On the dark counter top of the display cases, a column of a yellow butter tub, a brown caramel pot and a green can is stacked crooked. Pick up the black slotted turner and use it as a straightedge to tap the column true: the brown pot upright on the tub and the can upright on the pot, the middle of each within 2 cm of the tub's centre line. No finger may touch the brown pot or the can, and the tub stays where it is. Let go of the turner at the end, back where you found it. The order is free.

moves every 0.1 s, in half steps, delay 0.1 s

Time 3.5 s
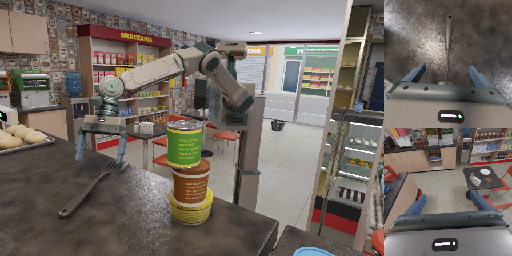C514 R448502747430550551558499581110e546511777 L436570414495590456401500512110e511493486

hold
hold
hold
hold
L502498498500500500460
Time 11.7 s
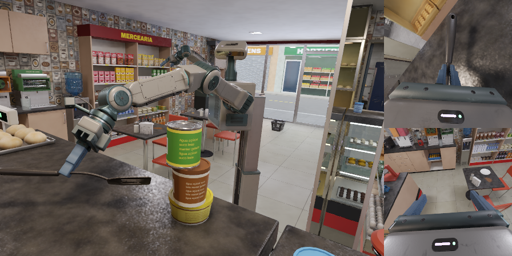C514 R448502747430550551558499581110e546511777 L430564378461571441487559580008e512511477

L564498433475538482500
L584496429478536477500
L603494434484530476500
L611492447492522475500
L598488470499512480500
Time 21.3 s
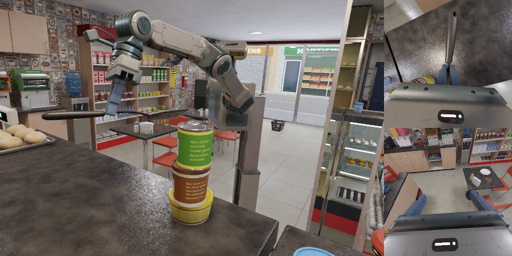C514 R448502747430550551558499581110e546511777 L454530393481593469442515580008e520495480

L554476493511450508500
L556476493511450508500
L557478491512452510500
L557476491510452511500
L559478490510452511500
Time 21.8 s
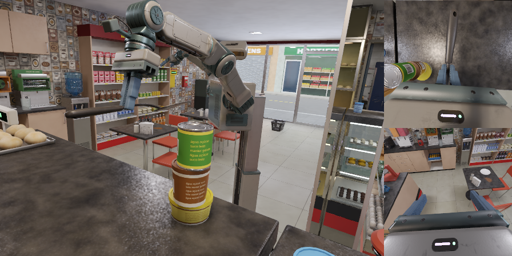C514 R448502746430550551558499581110e546511777 L464526391485595471419505558008e523494479

L561478488510450511500
L563480488510450513500
L563480486508450513500
L561482486508452513500
L562482484508452513500
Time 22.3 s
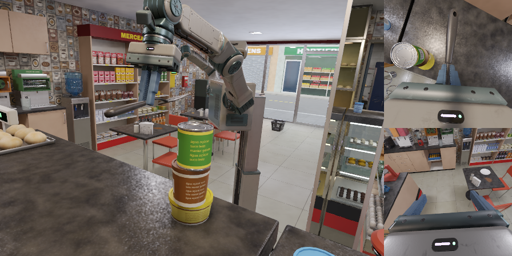C514 R448502746430550551558499581110e546511777 L477522387487595473403494523008e531493476

L562482484506452513500
L562484482506450513500
L562486482506450513500
L562486482507450515500
L562486480505450515500
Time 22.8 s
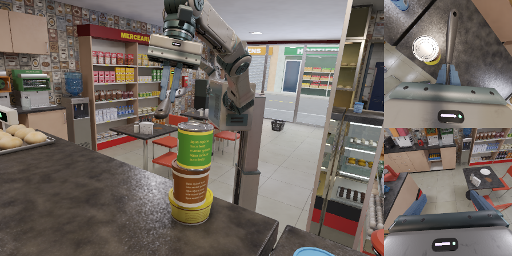C514 R448502746430550551558499581110e546511777 L489520383488596473402484488008e537493474

L562486480503450516500
L561488478502452514500
L559490478502452514500
L561492478502452514500
L559492476501450516500
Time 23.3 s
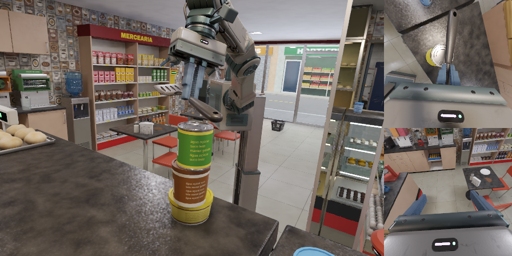C514 R448502746430550551558499581110e546511777 L501518377487595471415475455008e544493472

L559492476501450516500
L561494476499450516500
L561496476498452514500
L559498474498452514500
L559500474498452514500
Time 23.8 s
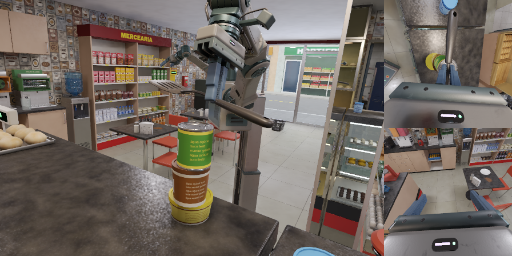C514 R448502746430550551558499581110e546511777 L513518372488593466439466428008e552494470

L558502472496450515500
L558504472496450515500
L558506472496450515500
L558506472494450513500
L558510472494450513500
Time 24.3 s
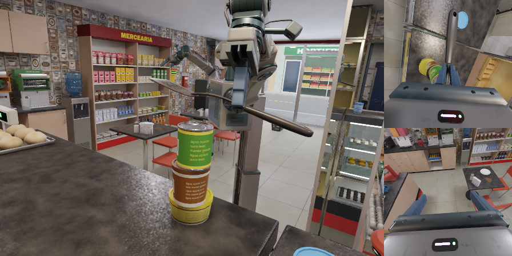C514 R448502746430550551558499581110e546511777 L524519365491592461472460413008e558496468

L558514472494450511500
L560518472494450511500
L560524472493450509500
L558534472495450509500
L557550474497450507500
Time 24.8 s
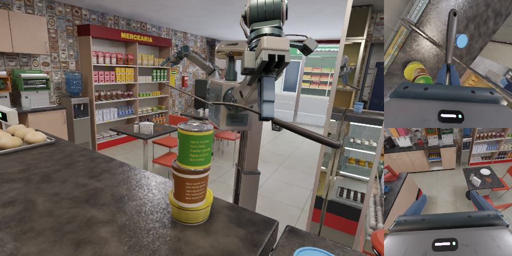C514 R448502746430550551558499581110e546510777 L536524359500589455507455411008e562500466

L553570479500450502500
L543600489506456497500
L528622499511464492500
L514634510516476489500
L505630517518484489500
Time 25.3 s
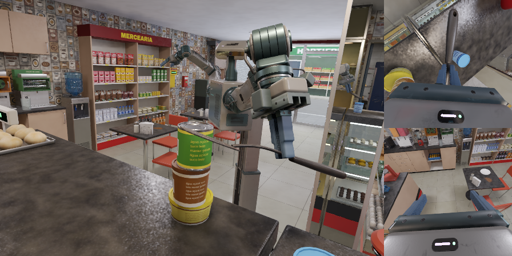C514 R448502746430550551558499581110e546510777 L543545356514591461532459415008e562510463

L498616525518490489500
L496602527519494491500
L496580527515498491500
L497560521511498494500
L498534514508500497500
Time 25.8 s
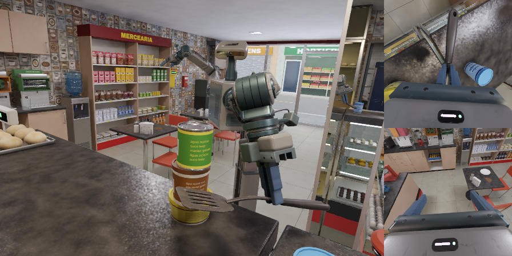C514 R448502746430550551558499581110e546511777 L542566360523594473533467412008e559517461

hold
hold
L503496504
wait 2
L503496504500504500500
L501496504500506500500
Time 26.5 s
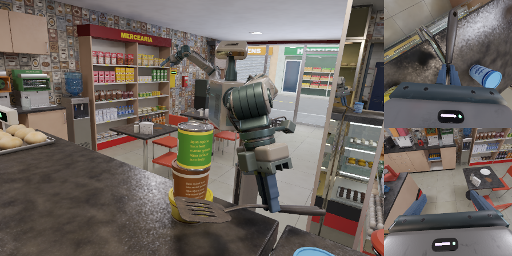C514 R448502746430550551558499581110e546511777 L542569361523594475533468411008e557518461

L501496504500510502500
L501496504500512502500
L501496508500514502500
L502494510500512500500
L501494516
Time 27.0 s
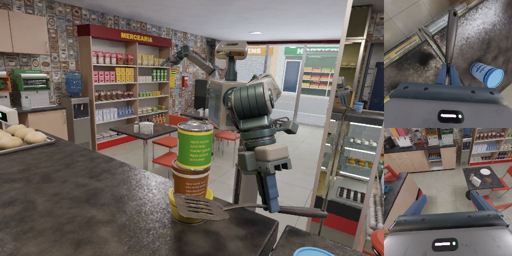C514 R448502746430550551558499581110e546510777 L542569361521594474526469409008e563518460

L499496520500504500500
L500496524
L498496525
L498496525
L496494525
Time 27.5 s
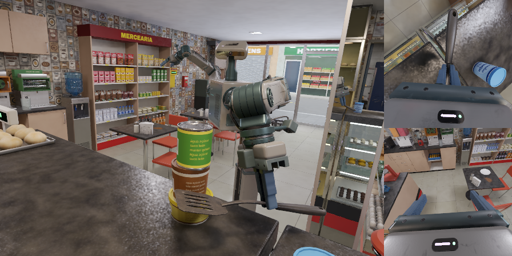C514 R448502746430550551558499581110e546510777 L542569364520594473525469408008e572521460

L498494525
L498494523
L499494516
hold
L501494506
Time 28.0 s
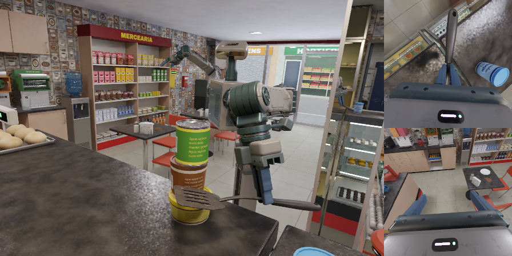C514 R448502746430550551558499581110e546510777 L541569368520594473524469408008e577527460

hold
hold
hold
L505492493500498500500
L507486483498494500500
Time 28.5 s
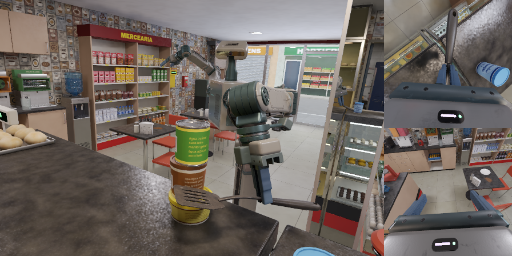C514 R448502746430550551558499581110e546510777 L541569368520594474525469408008e576526460

L505458467492494503500
L497426456485498507500
L486392450477504510500
L479370447471508511500
L466360455471512511500
